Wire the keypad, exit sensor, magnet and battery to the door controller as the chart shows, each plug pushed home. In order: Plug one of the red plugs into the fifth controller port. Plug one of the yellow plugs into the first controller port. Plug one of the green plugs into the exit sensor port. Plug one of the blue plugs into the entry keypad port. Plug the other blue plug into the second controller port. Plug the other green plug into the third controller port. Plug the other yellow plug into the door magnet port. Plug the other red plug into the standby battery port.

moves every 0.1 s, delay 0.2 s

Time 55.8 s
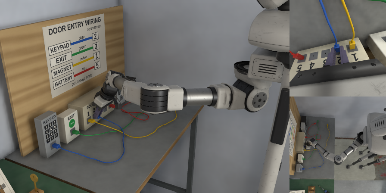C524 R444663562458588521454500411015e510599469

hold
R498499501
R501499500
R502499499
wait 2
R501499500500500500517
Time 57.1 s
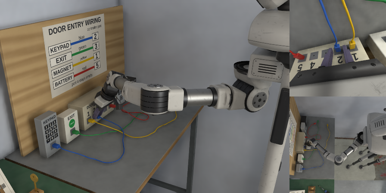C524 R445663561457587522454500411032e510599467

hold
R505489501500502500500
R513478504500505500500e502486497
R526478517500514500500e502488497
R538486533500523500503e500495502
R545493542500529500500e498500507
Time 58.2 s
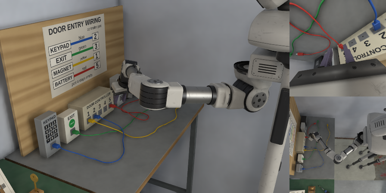C524 R475653587479587544410500457035e509597473

R548502544501531499500e495512532
R548503544501531499500e496512536
R548504543500531500500
R547505543500531500500
R544513540500529499500e502517546
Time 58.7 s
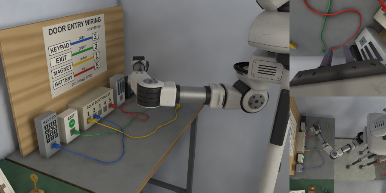C524 R501653611506587549401500513035e506604491

R538519536501525499500e505517543
R528519527501519500500
R518516517500512500500
R508511508500506500500
R502503504
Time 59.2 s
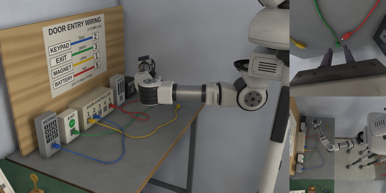C524 R519662628526587543414500552035e508612511

R500500501
hold
hold
hold
R503507507500498500500
R507514514500496500500
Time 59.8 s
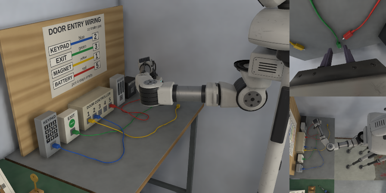C524 R519663628526586543415500552035e508613512

R509519517500496500500
R508519515500496500500
R505516510e503505510
R502512505e501501503
R501506502e500500500
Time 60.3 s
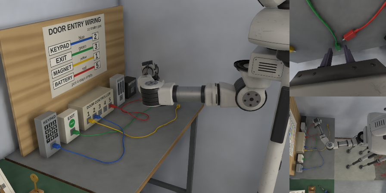C524 R522671635524587544412500547035e510617518

R501503500500500500465e500500499
Re500501500
hold
hold
hold
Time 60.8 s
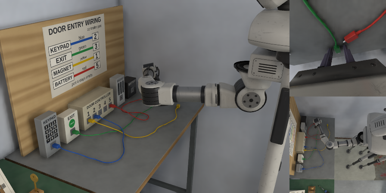C524 R522672635523586545412500547035e510616518

hold
hold
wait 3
R499492499500498500500
R496481495500496500500
R485476482500488501500
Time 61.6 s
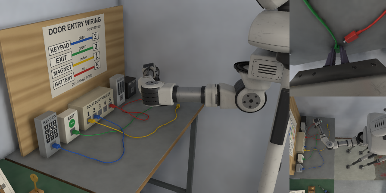C524 R523672635523586545411500546015e510616518

R475479469499479501500e491479463
R469481461499474500500e491477456
R468482459500472500500e493477455
R467486457499471500500e497478457
R465484457499471500500e500475459
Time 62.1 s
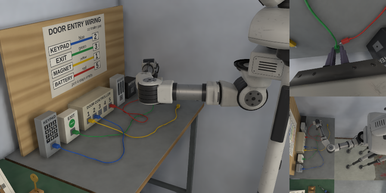C524 R512661622508587549401500516015e506606500

R464487457499471500500e502481462
R461487457500471500500e504481464
R459493456499471500500e505485467
R456496455499471500500e505490471
R454498455499472500500e506491473
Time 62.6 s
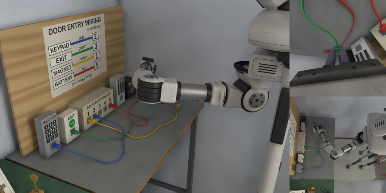C524 R493654599482587546407500464015e508595480

R453501454499472500500e506493477
R453503456499473500500e505497481
R455504459499474500500e504497485
R463511467500479500500e502501492
R472517477500485500500
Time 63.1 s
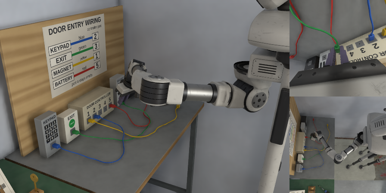C524 R466655573462588528440500420015e510593468

R482521487500491500500
R489519494500495500500
R495512498
R498505499
hold
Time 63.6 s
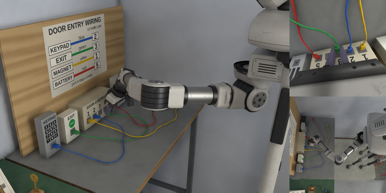C524 R457663566458588522454500411015e510597468

hold
hold
R500499504
R500499506
R499500507
R498500506
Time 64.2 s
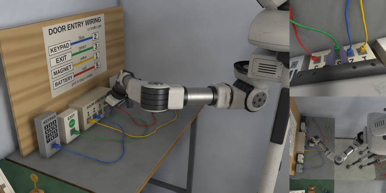C524 R457663567458588522454500411015e510598469

R496500505
R495500503
R494500503
R494499503
R493500503
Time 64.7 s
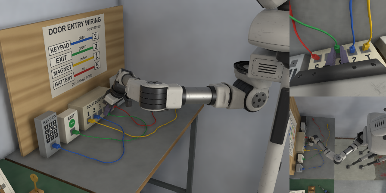C524 R455664569458588522454500411015e509598471

R493500503e499496506
R493500504e499497506
R493499505500500501500
R492499505
R491499505
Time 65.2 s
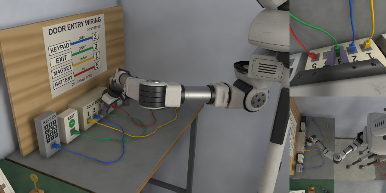C524 R451664571459588521454500411015e508598474

R492499505
hold
R495499503
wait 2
R498499501
R501499500
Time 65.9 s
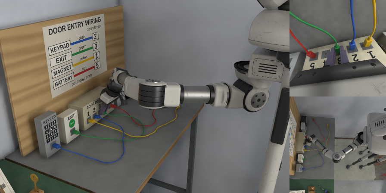C524 R450664571459589521454500411015e508599476

R502499500
hold
hold
R501499500500500500517
hold
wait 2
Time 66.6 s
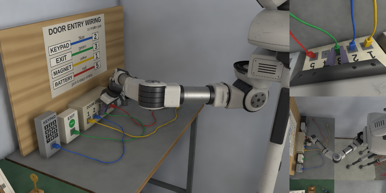C524 R450664571458588522454500411015e508599475

hold
hold
hold
hold
R505489499500501500500
R513479500500504500500
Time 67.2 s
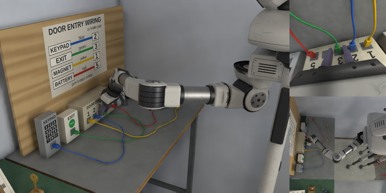C524 R451663571458588522454500411032e508599475

R530478506500512500500e504486489
R547486513500521500503e505489485
R558490518500527500500e504494488
R562492520500529500500e503498490
R564494521501529500500e502499493
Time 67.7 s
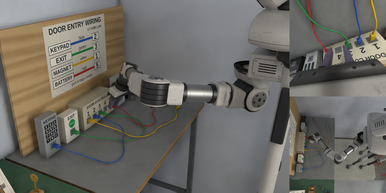C524 R472654577466588534428499430032e510593469

R564495521501530500500
R564497520500530499500
R564499521500530499500e497506507
R564502521501530499500e496507512
R564503520501530499500e495509516
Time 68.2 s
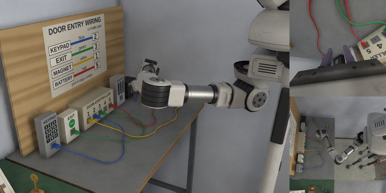C524 R502653587486587547404499472035e510594469

R564504520501530499500e494511521
R563507520501529500500e494512528
R556513520500527500500e494514532
R547519519500523499500e495515531
R533519515500517499500e497516526
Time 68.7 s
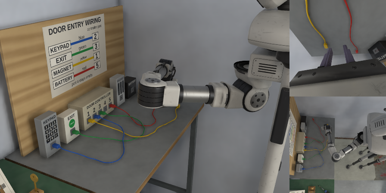C524 R535656597512587548403499524035e507600481

R520516510500511499500e497512518
R509508505500505500500e498506510
R504504502
R501501500
hold
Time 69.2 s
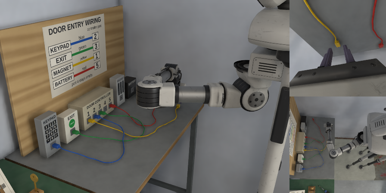C524 R546663602520587545409500541035e506605489

hold
hold
R502507505500496500500
R505515511500492500500
R506519513501492500500
R505519511500493500500e500507513
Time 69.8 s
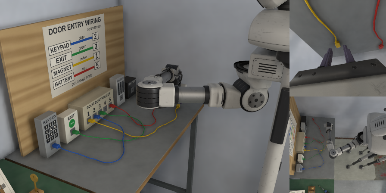C524 R546666605518587546407500536035e506606492

R503516507500495500500e500505509
R502512503e500505504
R500506501e500503501
hold
hold
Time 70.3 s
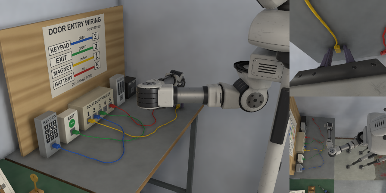C524 R548672608515586548404500530035e506609496

R500503500500500500465
hold
hold
hold
hold
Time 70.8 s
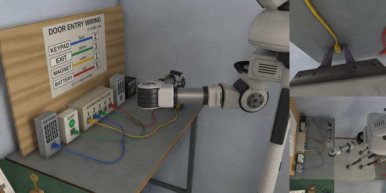C524 R548672608515586548405501530020e506609496

R498503501500500501500
hold
hold
R496491501499498501500
R492480501499495501500
R481475502500488500500
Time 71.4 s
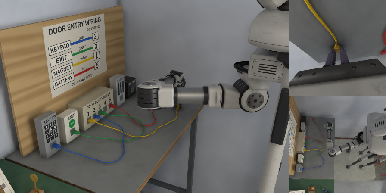C524 R547670608514587548404500528015e506608496

R468478502501479500500e500484492
R459480503500474500500e500482493
R457481503500472500500e501484498
R455482503500471501500e501487501
R455484503500471501500e501486503
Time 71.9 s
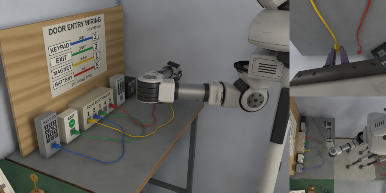C524 R531660609497587550400500492015e506600493

R453487504500471500500e501489506
R452491504500471500500e501492509
R450495503500471501500e501495512
R449499503500471501500e501498515
R449502504500472501500e502499520
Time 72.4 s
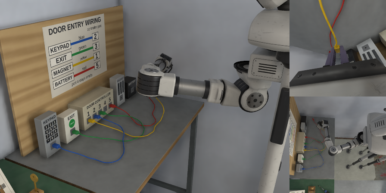C524 R506654611472587541418500443015e507595497

R451505503500473501500e502502520
R459512501500478501500e502505517
R468518499500484501500
R479521497500490501500
R488519497500495500500
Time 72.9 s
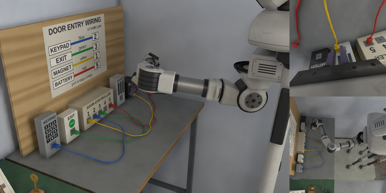C524 R483658611457587525450500414015e508597506

R495513498
hold
R500501500
hold
hold
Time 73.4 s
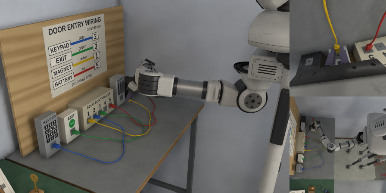C524 R479664611456587523453500411015e507601507

hold
R501500503
R501500506
R499499506
R497499505
R496500504
R495500504
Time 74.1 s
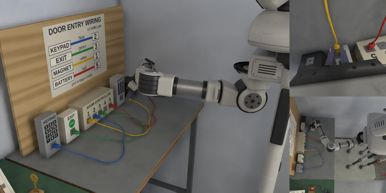C524 R479664613456587523453500412015e508601509

R494500503
R494500503
R493500503
R493500504e501498504
R493500504
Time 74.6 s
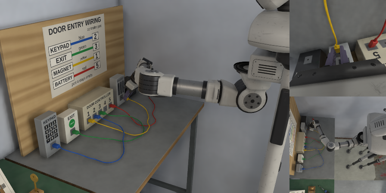C524 R475664615456587523453500412015e508602511

R493499504
R492500505
R490500505501500501500
R492500504
R494500503
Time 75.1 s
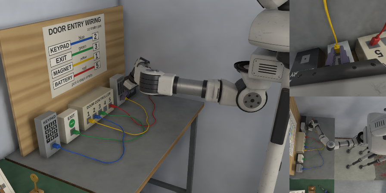C524 R473664616457587522454499411015e508602513

hold
hold
R498500501
R501500500
R502500499
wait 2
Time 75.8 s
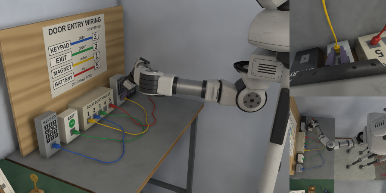C524 R473664616455586523454500411015e508602512

R501499499500500499517
hold
hold
hold
hold
R500500500
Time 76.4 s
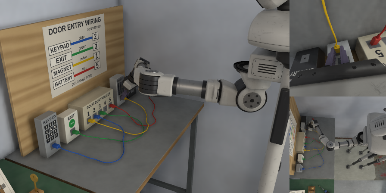C524 R473664616456587523453500412029e508602512

R500501500
hold
hold
hold
R504489500500501500500
R511478500500504500503e500484495
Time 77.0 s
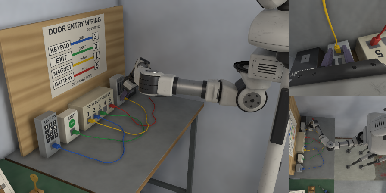C524 R474664616456587523454500411032e508602512

R522476506500513500500
R532482514500522500500
R538488520500527500500
R538491522500529500500
R535495524500530500500e501501506
